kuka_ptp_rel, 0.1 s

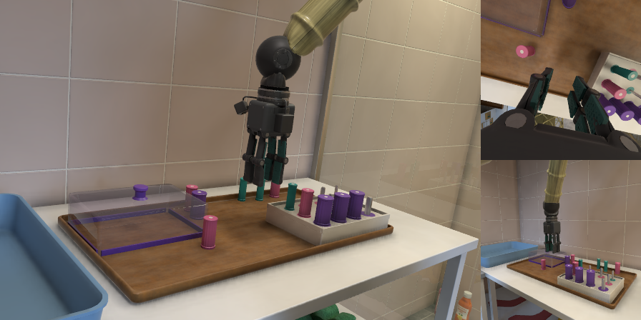R joints 139 11 27 114 136 39 -122, 659 -78 156, 1 -1 -100, -12 -99 1, 39. Torso joints 686. Camera 96 612 372, 66 -72 -21, -72 -69 11

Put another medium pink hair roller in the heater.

PTP_REL {A1 -1.34, A2 -1.69, A3 1.24, A4 -2.10, A5 0.66, A6 0.56, A7 0.65}
